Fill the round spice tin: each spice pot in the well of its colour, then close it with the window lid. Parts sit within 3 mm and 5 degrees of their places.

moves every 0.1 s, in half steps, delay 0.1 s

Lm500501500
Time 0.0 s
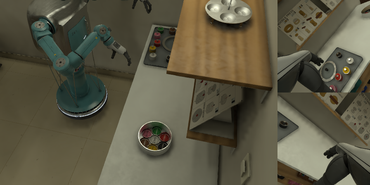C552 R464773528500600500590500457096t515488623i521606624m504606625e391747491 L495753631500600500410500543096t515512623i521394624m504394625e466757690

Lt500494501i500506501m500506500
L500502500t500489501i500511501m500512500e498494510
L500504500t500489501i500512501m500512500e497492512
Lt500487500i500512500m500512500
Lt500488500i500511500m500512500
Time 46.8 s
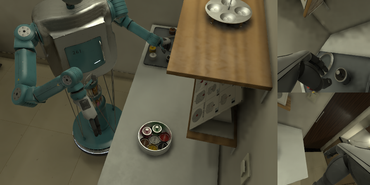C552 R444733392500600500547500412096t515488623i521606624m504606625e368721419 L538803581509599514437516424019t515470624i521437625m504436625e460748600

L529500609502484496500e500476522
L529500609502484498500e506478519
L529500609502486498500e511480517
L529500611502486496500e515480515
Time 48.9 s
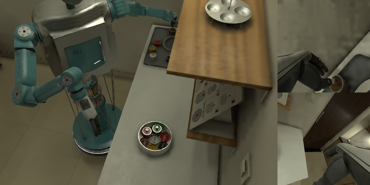C552 R444733392500600500547500412096t515488623i521606624m504606625e368721419 L558808663508598520464522409019t515470624i521437625m504436625e482737607

L500544498
L500534500
L500520500
hold
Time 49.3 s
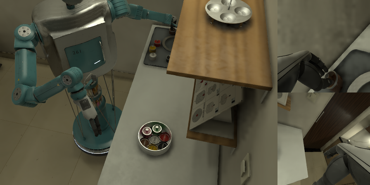C552 R444733392500600500547500412096t515488623i521606624m504606625e368721419 L558816663508598520464522409019t515470624i521437625m504436625e486740603

L500500500
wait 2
Lt500496500i500505500m500504500
hold
Lt500496500i500505500m500505500
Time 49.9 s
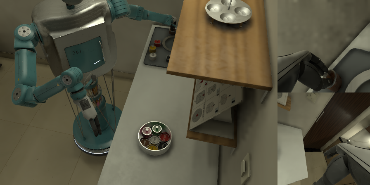C552 R444733392500600500547500412096t515488623i521606624m504606625e368721419 L558817663508598520464522409017t515469624i521437625m504437625e487741603

Lt500496500i500505500m500505500
Lt500501500i499500500m500505500
Lm500505500
Lt501495498i499504498m500500499
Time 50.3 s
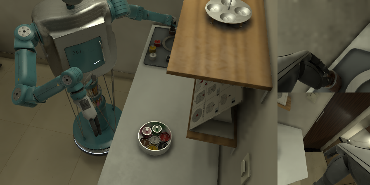C552 R444733392500600500547500412096t515488623i521606624m504606625e368721419 L558817663508598520464522409010t515467625i522441626m504442626e487741603

Lt501488497i500508498m500501499
Lt501490498i500506499m500500499
Li500506498m500502499
L500490500t501491498i499507498
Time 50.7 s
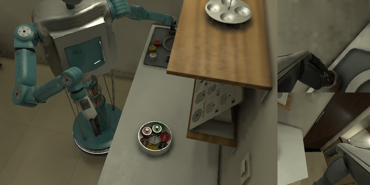C552 R444733392500600500547500412096t515488623i521606624m504606625e368721419 L558817663508598520464522409009t515466624i521442626m504442625e487741603

L500470500t501491497
L498442496500502500500t501490497
L495418484500508500500i500507497
L490416459500516500500t501489497i500509497m500503499e427478532
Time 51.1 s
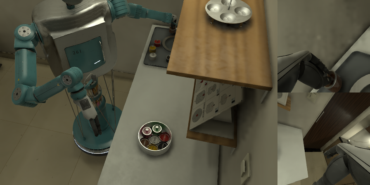C552 R444733392500600500547500412096t515488623i521606624m504606625e368721419 L558813663508598520464522409009t515466624i521442626m504442625e483738606

L482434426500520500500t501488496m500504498e419508509
L478458404500524500500t501487496i499509497e422520497
L475480391500526500500i499510496e429528486
L474494387500528500500t502487496e436532476
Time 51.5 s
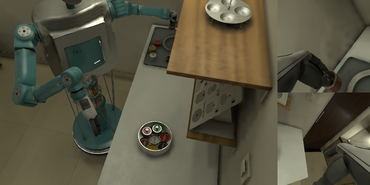C552 R444733392500600500547500412096t515488623i521606624m504606625e368721419 L555798652510598519454522414008t515465624i522443626m504442625e467737609

L474500385498530500500
L474502385498532500500
L476504385500534502500
L476502387500536502500
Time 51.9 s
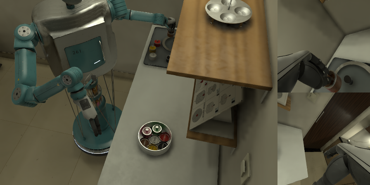C552 R444733392500600500547500412096t515488623i521606624m504606625e368720419 L550796625515597517435522427007t515465624i522443625m503443625e454742605

L474502387498538500500e464496495
L474502387498538500500e472486504
L473502389498540500500e481484506
L473500391498540500500e486488503
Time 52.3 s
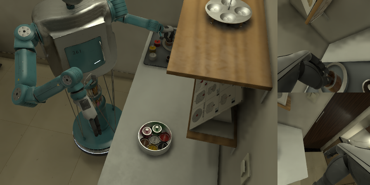C552 R444733392500600500547500412096t515488623i521606624m504606625e368720419 L546796604518597513420522444007t515465624i522443625m503443625e447742603

L473502391500540500500e490496499
L475500393500540500500
L475500397498540502500
L475500399498538502500
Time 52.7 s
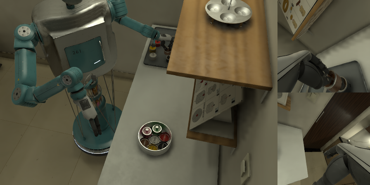C552 R444733392500600500547500412096t515488623i521606624m504606625e368721419 L540796578521597507406523473007t515465624i522443625m503443625e444740603

L475500399500540500500
L475500399500540500500e522502504
L474500401498540500500e528502506
L474500401498540502500e536508503
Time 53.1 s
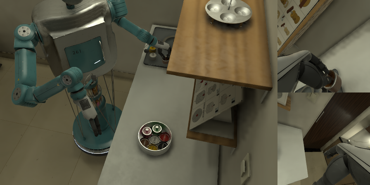C552 R444733392500600500547500412096t515488623i521606624m504606625e368720419 L535796556522598501402522500007t515465624i522443625m503443625e446741604

L474500401500540502500e535518495
L474498401500538500500
L474500401498538500500
L474500401498540500500
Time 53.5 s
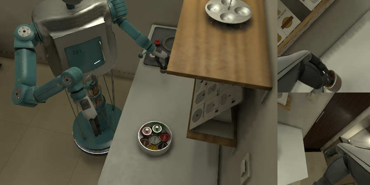C552 R444733392500600500547500412096t515488623i521606624m504606625e368721419 L530796535521598495406522528007t515465624i522443625m503443625e453745603

L475500399500540502500
L473498399500540502500
L471498397500540500500
L469500397498540500500
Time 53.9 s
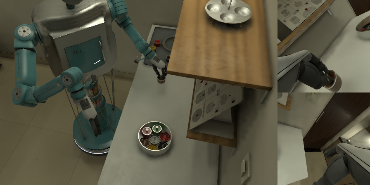C552 R444733392500600500547500412096t515488623i521606624m504606625e368721419 L525796514518598489418522553007t515465624i522443625m503443625e466750599

L469500395498540502500e581524451
L469500393500538502500e581524441
L469498391500538500500
L467498389498538500500
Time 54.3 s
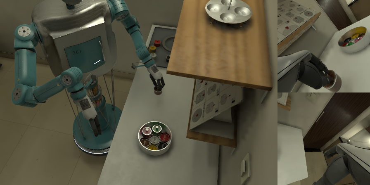C552 R444733392500600500547500412096t515488623i521606624m504606625e368720419 L519796491514598484437521574007t515465624i522443625m503443625e482756589

L467498391498536502500
L467498391500534502500
L467498391500534502500
L467498389498532502500
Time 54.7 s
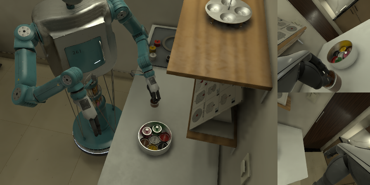C552 R444733392500600500547500412096t515488623i521606624m504606625e368720419 L512796468510598481458521588007t515465624i522443625m503443625e494760571

L465498389498530502500
L465498389498528500500
L465500389498526502500
L465502391498524502500
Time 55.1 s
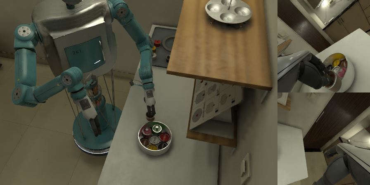C552 R444733392500600500547500412096t515488623i521606624m504606625e368720419 L506796444506598479479521595007t515465624i522443625m503443625e501762550

L467506393500520502500
L472514411500516502500
L477522438
L487522467498502500500
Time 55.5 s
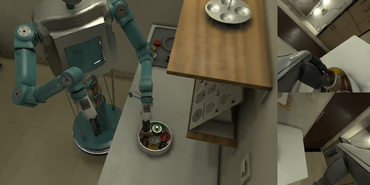C552 R444733392500600500547500412096t515488623i521606624m504606625e368720419 L500798423502598479493521598007t515465624i522443625m503443625e501759528

L493512485
hold
hold
hold
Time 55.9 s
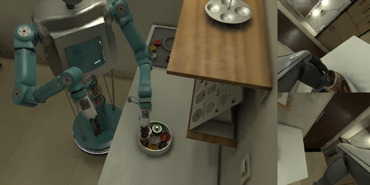C552 R444733392500600500547500412096t515488623i521606624m504606625e368720419 L498801418502598479494522597007t515465624i522443625m503443625e499759524

L500518502
L498538502
L498558502t503486496m501504499
L500566500
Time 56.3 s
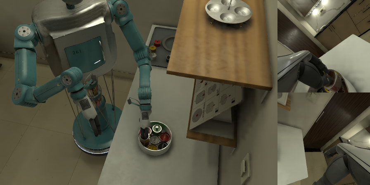C552 R444733392500600500547500412096t515488623i521606624m504606625e368720419 L498806418502598478494522597007t515465624i522443625m503443625e498760524

L500558500
L500538500
L500518500
L500506500
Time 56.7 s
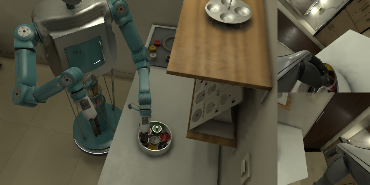C552 R444733392500600500547500412096t515488623i521606624m504606625e368720419 L498817418501598478494522597007t516465625i522443625m504443625e495761523

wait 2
Lt501493498i499505498m500502499
Lt500501500i500501500m500501500
Li500499500m500499500
Lt500502500i500499500m500498500
Lt500502500i500498500m500497500
Lt500503500i500497500m500497500
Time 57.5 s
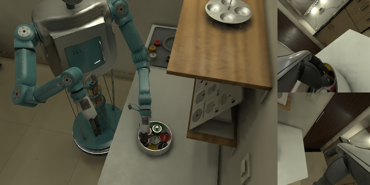C552 R444733392500600500547500412096t515488623i521606624m504606625e368720419 L498817418502598478494522597011t515467625i522441626m504441626e495761523

Lt500504500i500495500m500495500
Lt500502500
Lm500498500
hold
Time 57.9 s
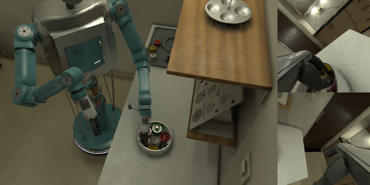C552 R444733392500600500547500412096t515488623i521606624m504606625e368720419 L498817418502598478494522597019t515470625i522436626m504436626e495761523

L500490500
L500470500
L503448514500496500500
L507434539500486500500
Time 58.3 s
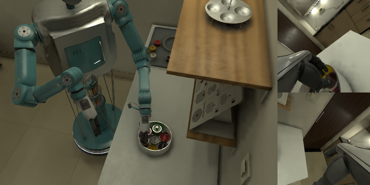C552 R444733392500600500547500412096t515488623i521606624m504606625e368720419 L498813418502598478494522597019t515470625i522436626m504436626e495761523

L510442567500478500500
L514464594500472498500
L517484610500466498500
L518496614500462498500
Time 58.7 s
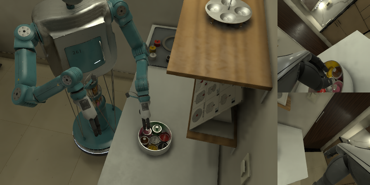C552 R444733392500600500547500412096t515488623i521606624m504606625e368720419 L500803434506598479478522595019t515470625i522436626m504436626e494764537

L517502610500460496500
L515504604502460496500
L514502598502460498500
L512502593500460498500
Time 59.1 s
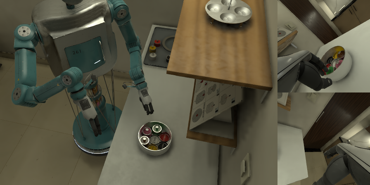C552 R444733392500600500547500412096t515488623i521606624m504606625e368721419 L503802454513597481456523587019t515470625i522436626m504436626e483768557

L512502591500460496500
L513504587502460496500
L511504583502460496500e450488548
L511502583502460496500e468484547
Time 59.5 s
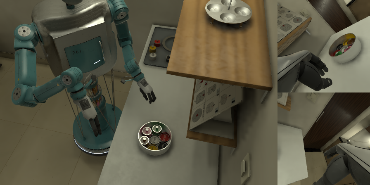C552 R444733392500600500547500412096t515488623i521606624m504606625e368721419 L506802476520597486431524568019t515470625i522436626m504436626e469767570

L511500581500460496500e476482544
L511502577500460498500e481482538
L512502575500460498500e485482535
L512500575500460496500e489484531
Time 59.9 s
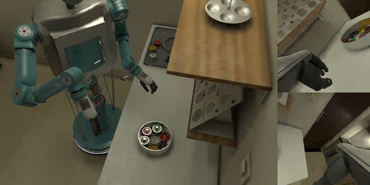C552 R444733392500600500547500412096t515488623i521606624m504606625e368720419 L508802491524597492416525549019t515470625i522436626m504436626e463763580

L512502575502462496500e491484529
L510502575502462498500e496484526
L512500573500460498500e484486521
L512500573500460496500e479488516
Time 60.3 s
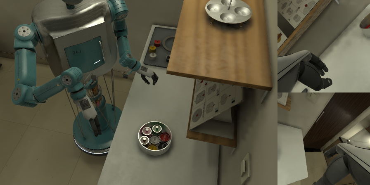C552 R444733392500600500547500412096t515488623i521606624m504606625e368720419 L510802509527596500406527520019t515470625i522436626m504436626e461760586

L512500573502460496500e490488517
L512500573502460498500e495488516
L512502573500460498500e495488516
L510502573500460498500e495488516
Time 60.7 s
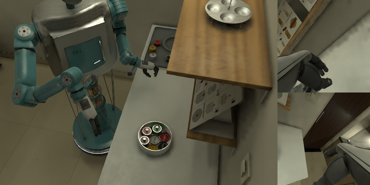C552 R444733392500600500547500412096t515488623i521606624m504606625e368720419 L512802523528596508404528495019t515470625i522436626m504436626e459757590

L512500573500462496500e497488514
L514500573502462498500e487490511
L514500575502460498500e491490511
L512500575500460498500e499490514
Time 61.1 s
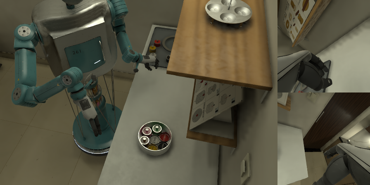C552 R444733392500600500547500412096t515488623i521606624m504606625e368720419 L515803541526595516411530465019t515470625i522436626m504436626e457754594

L514500575500462496500e501488514
L513500577500462496500e491488511
L513500579500460498500e485490507
L513500581502460498500
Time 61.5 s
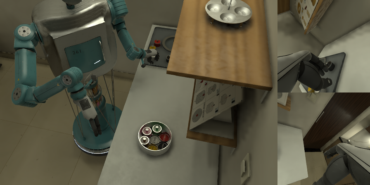C552 R444733392500600500547500412096t515488623i521606624m504606625e368720419 L517803558522595523425532442019t515470625i522436626m504436626e456751597

L515500582502460498500
L515500586500460498500
L516500590500462496500e489492507
L516500594500462496500e495492508
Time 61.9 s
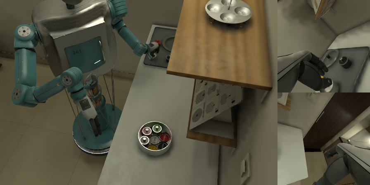C552 R444733392500600500547500412096t515488623i521606624m504606625e368720419 L519803576516595529446533422019t515470625i522436626m504436626e452750597

L518500596500460498500e497494506
L517500602500460498500e502496504
L519500606502462498500e505496506
L519500610502464498500e509496507
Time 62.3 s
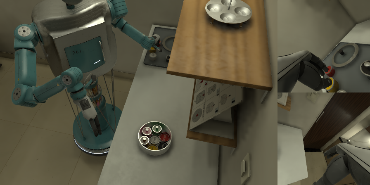C552 R444733392500600500547500412096t515488623i521606624m504606625e368720419 L522803598509594532471533410019t515470625i522436626m504436626e451748599

L519502610502468496500e513494507
L519510608500470496500e519494510
L516518590500478498500
L511526559
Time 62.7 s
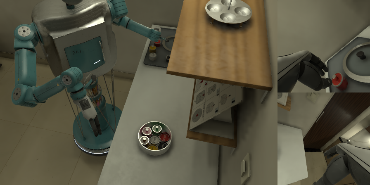C552 R444733392500600500547500412096t515488623i521606624m504606625e368720419 L525804621503594534493534406019t515470625i522436626m504436626e454747600

L505524531502498500500
L501512512
hold
L500500500
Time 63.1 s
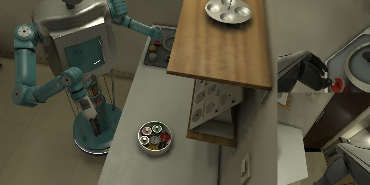C552 R444733392500600500547500412096t515488623i521606624m504606625e368721419 L526808627501594534495534406019t515470625i522436626m504436626e456748600

hold
L500504498
L502520498
L502538496
L502542498
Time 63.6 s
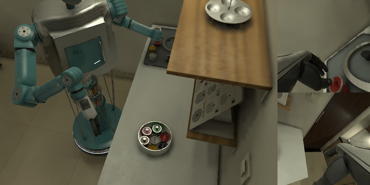C552 R444733392500600500547500412096t515488623i521606624m504606625e368721419 L526811627501594535495535406019t515470625i522436626m504436626e457748600

L500534498
L500518500
hold
L500502500
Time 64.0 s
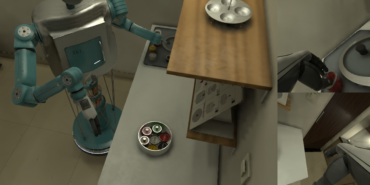C552 R444733392500600500547500412096t515488623i521606624m504606625e368721419 L527817626502594535495535406019t515470625i522436626m504436626e458751597

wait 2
Lt500494500i499506500m500506500
hold
Li500507500m500506500
Lt500499500i500507500m500501500
Lt500495498i500504498m500502498
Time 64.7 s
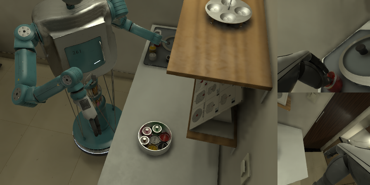C552 R444733392500600500547500412096t515488623i521606624m504606625e368721419 L527817626502594535495535406011t515466625i521440626m504441626e458751597

Lt501490497i499506497m500504498
Lt501489496
Lt501490497
L500488500
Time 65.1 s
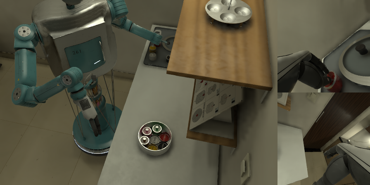C552 R444733392500600500547500412096t515488623i521606624m504606625e368721419 L527817626502594534495534406008t515465624i521442625m504441625e458751597

L500468500i500506498
L499442494500504500500e486474523
L498418480500512500500e477464532
L498416456500522500500t501490497i499507498m501504498e473466528
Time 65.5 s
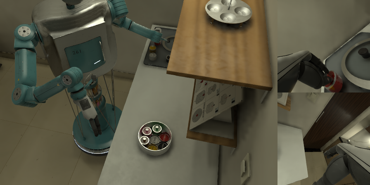C552 R444733392500600500547500412096t515488623i521606624m504606625e368720419 L527810626502594534494534406008t515465624i521442625m504441625e457749599

L497436421500528500500t501488496m501505498e477480514
L497462399500534500500t501487496i499508497e486492503
L497484391500538500500e492500499
L495496393500538500500e498504498
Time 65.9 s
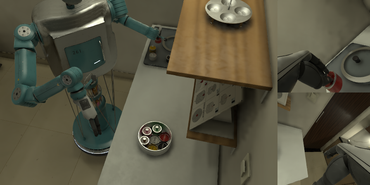C552 R444733392500600500547500412096t515488623i521606624m504606625e368720419 L527797611509594533476535409008t515465624i521442625m504441625e452744603

L497498395500538500500e504504498
L497500401498540500500e508502499
L496502405498540502500e510502499
L496502409500540502500e514504499
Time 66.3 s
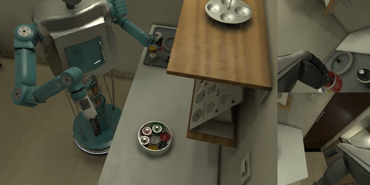C552 R444733392500600500547500412096t515488623i521606624m504606625e368720419 L527796589518594530452535420008t515465624i521443625m504441625e452744603

L497500413500540500500e518504500
L497500415498540500500e520504500
L499500418498540500500e520504498
L497500419500540500500e526504498
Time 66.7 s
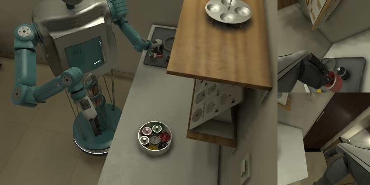C552 R444733392500600500547500412096t515488623i521606624m504606625e368721419 L526796572525594524433535435008t515465624i521443625m504441625e456745603

L497500421500540500500e530504499
L497500423498538502500e530504499
L499500424498538502500e532504497
L499500424500540500500e535504495
